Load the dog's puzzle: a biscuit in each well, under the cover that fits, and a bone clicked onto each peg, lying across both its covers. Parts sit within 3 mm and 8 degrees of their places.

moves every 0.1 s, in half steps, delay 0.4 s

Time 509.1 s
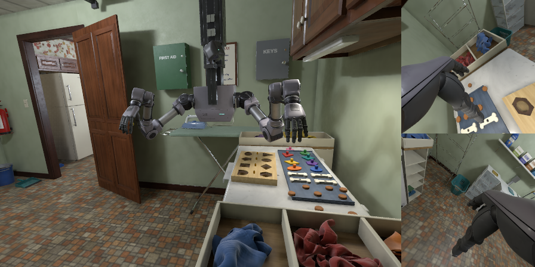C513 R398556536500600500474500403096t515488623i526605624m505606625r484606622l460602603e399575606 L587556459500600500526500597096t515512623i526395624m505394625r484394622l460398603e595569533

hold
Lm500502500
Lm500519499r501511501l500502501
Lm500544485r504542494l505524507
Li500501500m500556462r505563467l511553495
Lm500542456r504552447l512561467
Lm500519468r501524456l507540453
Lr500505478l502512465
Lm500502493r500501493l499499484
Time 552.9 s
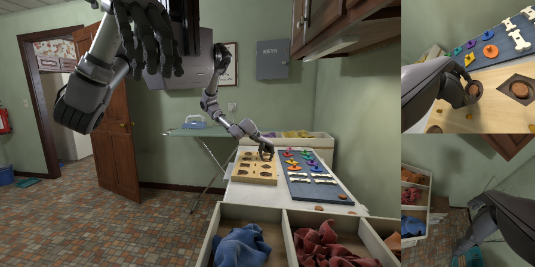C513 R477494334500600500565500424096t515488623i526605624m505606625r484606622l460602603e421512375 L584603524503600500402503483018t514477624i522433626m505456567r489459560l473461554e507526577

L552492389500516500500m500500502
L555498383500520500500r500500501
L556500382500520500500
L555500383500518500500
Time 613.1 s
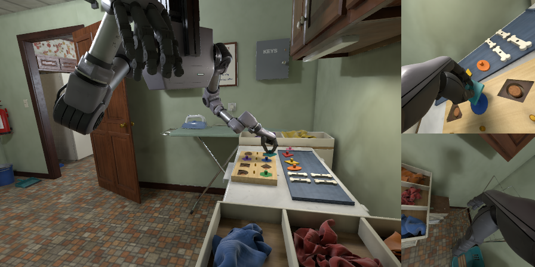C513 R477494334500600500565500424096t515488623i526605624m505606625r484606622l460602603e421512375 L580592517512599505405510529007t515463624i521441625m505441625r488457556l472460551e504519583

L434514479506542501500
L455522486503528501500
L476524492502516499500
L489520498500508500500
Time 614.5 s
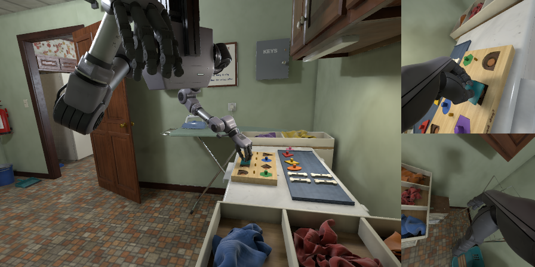C513 R477494334500600500565500424096t515488623i526605624m505606625r484606622l460602603e421512375 L550598509517598505441506581007t515463624i521441625m505441625r488457556l472460551e473514571

L500508500
L499504498500500500500
L493502497498500501500
L489502495498500504500
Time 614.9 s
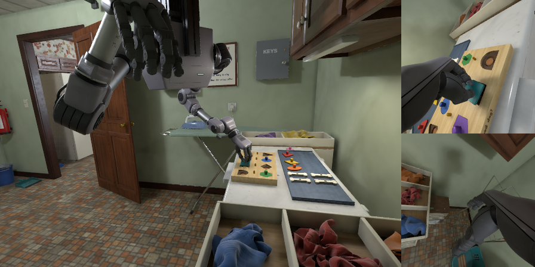C513 R477494334500600500565500424096t515488623i526605624m505606625r484606622l460602603e421512375 L550600509517598506441505581007t515463624i521441625m505441625r488457556l472460551e473515570

L496504498495500511500
L502506503492500517500
L503508505492500517500
L504508502493500514500t503479492i499510496m500512494
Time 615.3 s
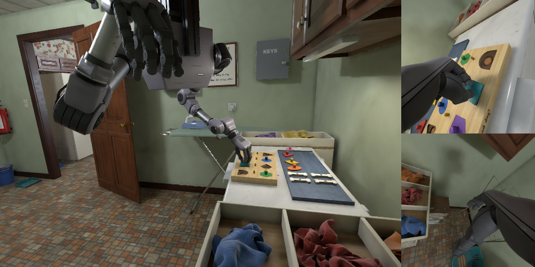C513 R477494334500600500565500424096t515488623i526605624m505606625r484606622l460602603e421512375 L549601508516599505441505581007t514463624i521442625m505441625r488457556l472460551e472515569

L505510504495500511500
L505510504497500507500
hold
hold
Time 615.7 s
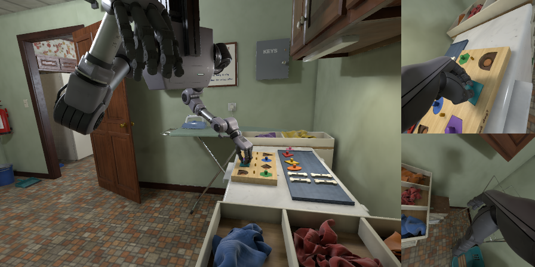C513 R477494334500600500565500424096t515488623i526605624m505606625r484606622l460602603e421512375 L549602509505600499441503581007t514463624i521442624m505441625r488457556l472460551e481515576

hold
L500504500t502489496i500505498m500506497
Lt501500500i500501500m500501500
Lt500501500i500499500m500499500
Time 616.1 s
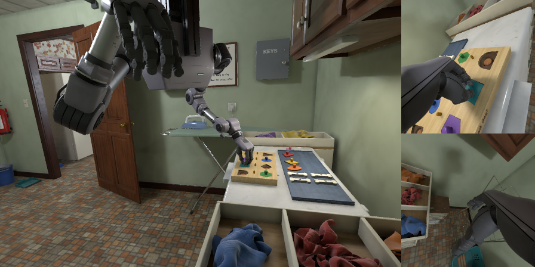C513 R477494334500600500565500424096t515488623i526605624m505606625r484606622l460602603e421512375 L550604509502600498441503581008t515464624i521442624m505441625r488457556l472460551e484515578

Li500499500m500499500
L498502501t499500500i500499500m500499500
L498500501t500501500i500499500m500499500
L500496500t500506500i500495500m500495500
L500492500t500512500i501489500m500491500r500502505l500501504
L501478502t500513500i501487500m500488500r500501505
L507464503498496501500m500492500r500500506l500501504
L532460512498484501500i500496500r500501506l500501504
L561466524500470500500l500501504
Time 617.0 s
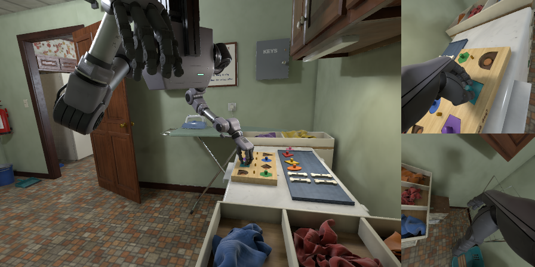C513 R477494334500600500565500424096t515488623i526605624m505606625r484606622l460602603e421512375 L550603509502600498441503581020t514470624i522435625m505434625r488458557l472460552e484515578

L582478534501460502500
L591492536501456502500r500500501l500501502
L601498541500452500500t501500500r500500501
L606500545499450498500
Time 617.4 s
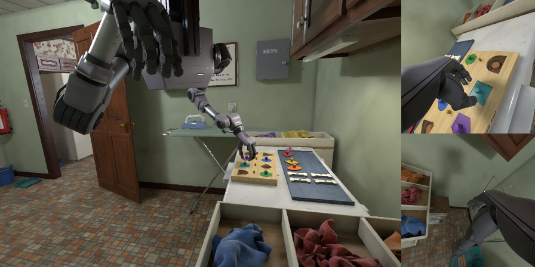C513 R477494334500600500565500424096t515488623i526605624m505606625r484606622l460602603e421512375 L557595512501600498432502573038t514479624i523426625m505427625r489460565l473462557e492511585

L612500551500448500500
L613500552500450500500
L613500555502452499500
L612500558502454499500
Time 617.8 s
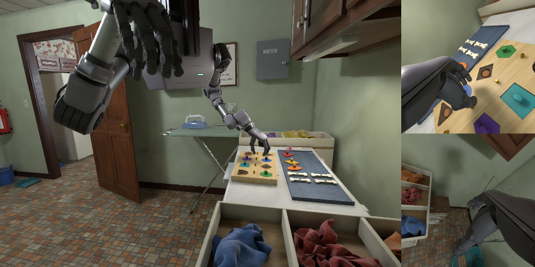C513 R477494334500600500565500424096t515488623i526605624m505606625r484606622l460602603e421512375 L578594521501600498410501545038t515480624i523426625m505427625r489460566l473463559e521505594

L610500562503458501500
L607500564503462501500
L609498567502466499500
L602498567502470499500
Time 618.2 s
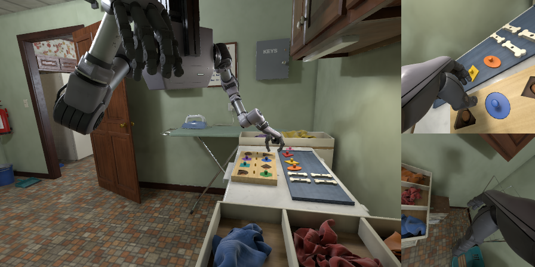C513 R477494334500600500565500424096t515488623i526605624m505606625r484606622l460602603e421512375 L603594533501600498400501510038t515480624i523426625m505427625r489460566l473463559e549496594

L601498570503474501500
L594500567503478501500
L574500554502482499500
L547502539500488500500
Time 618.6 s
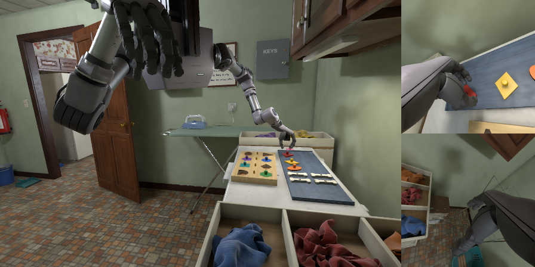C513 R477494334500600500565500424096t515488623i526605624m505606625r484606622l460602603e421512375 L626594547500600499401500484038t515480624i523426625m505427625r489460566l473463559e568485588

L527500523502494499500
L510500508502498499500
hold
hold
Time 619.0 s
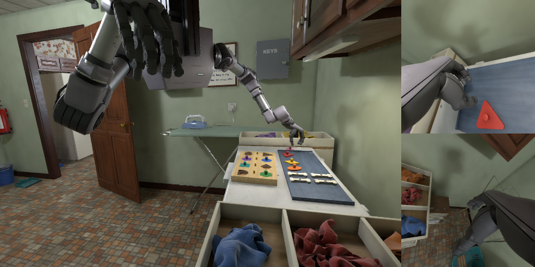C513 R477494334500600500565500424096t515488623i526605624m505606625r484606622l460602603e421512375 L643594559500600499404499471038t515480624i523426625m505427625r489460566l473463559e569489585

L500500500
B497500498
B491501493
B482502487
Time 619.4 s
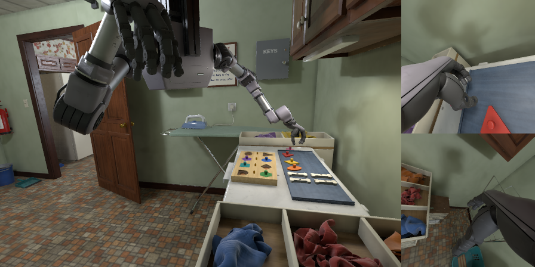C513 R477494334500600500565500424096t515488623i526605624m505606625r484606622l460602603e421512375 L644594560500600500405500470038t515480624i523426625m505427625r489460566l473463559e569491585

B473502480
B465502474
B458503469
B452505464
B445506459
